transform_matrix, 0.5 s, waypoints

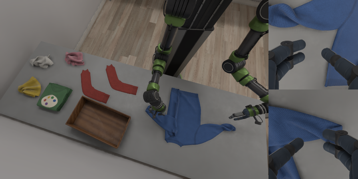R 494 -249 906, 14 0 -99, -38 -92 -5, 30, tips 0 -24 145, 12 23 147, -12 23 146. L 509 297 934, 21 -35 -91, 4 -93 37, 25, tips 0 22 146, 12 -20 147, -12 -21 147. Base. Camera 653 -410 1835, -34 -1 -94, -4 100 1
right matrix: 0.912 -0.384 0.142 0.494 -0.388 -0.922 -0.002 -0.249 0.132 -0.053 -0.990 0.906; gripper: 0.030; thumb: 0.000 -0.024 0.145; index: 0.012 0.023 0.147; middle: -0.012 0.023 0.146
left matrix: 0.976 0.042 0.215 0.509 0.118 -0.928 -0.354 0.297 0.184 0.371 -0.910 0.934; gripper: 0.025; thumb: 0.000 0.022 0.146; index: 0.012 -0.020 0.147; middle: -0.012 -0.021 0.147
base: 0.000 0.000 0.000

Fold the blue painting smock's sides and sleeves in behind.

right matrix: 0.905 -0.400 0.143 0.473 -0.402 -0.915 -0.013 -0.270 0.136 -0.046 -0.990 0.902; index: 0.012 0.024 0.146; middle: -0.012 0.024 0.147
left matrix: 0.968 0.057 0.246 0.542 0.142 -0.928 -0.343 0.338 0.209 0.367 -0.906 0.933; gripper: 0.026; index: 0.012 -0.021 0.147
